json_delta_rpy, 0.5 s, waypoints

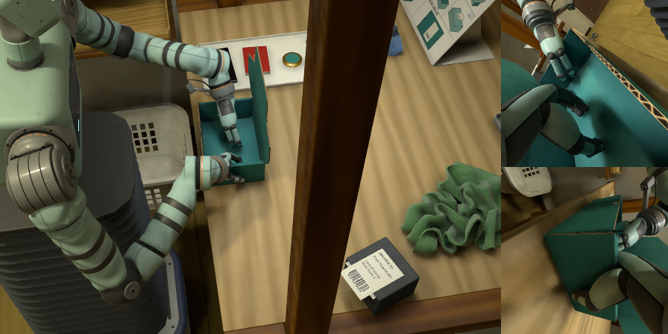R 427 -24 828, 60 -8 -80, 12 99 0, 3, tips 13 31 103, 21 47 103, 3 48 104. L 426 118 817, 18 -2 -98, -10 99 -4, 46, tips 10 -10 104, 17 -67 105, 4 -69 105. Base. Camera 309 -953 2082, 9 60 -79, 99 -17 -1

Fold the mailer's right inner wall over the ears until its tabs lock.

{"right": {"position": {"x": -0.9, "y": 0.6, "z": -14.8}, "rotation": {"roll": 0.3, "pitch": -0.1, "yaw": 0.3}, "grip": 0.01, "thumb": {"thumb_x": -2.0, "thumb_y": 13.9, "thumb_z": -5.8}, "index": {"index_x": -4.5, "index_y": -1.4, "index_z": -0.9}, "middle": {"middle_x": 0.5, "middle_y": -5.0, "middle_z": -1.6}}, "left": {"position": {"x": 0.0, "y": 1.5, "z": -11.1}, "rotation": {"roll": 0.6, "pitch": 0.1, "yaw": 0.1}, "grip": 0.58, "thumb": {"thumb_x": 2.9, "thumb_y": -0.2, "thumb_z": 0.4}, "index": {"index_x": 1.1, "index_y": -2.0, "index_z": 1.3}, "middle": {"middle_x": 0.0, "middle_y": 0.5, "middle_z": 0.1}}, "base": {"forward": -0.1, "left": 0.0, "turn_left": 0.0}}
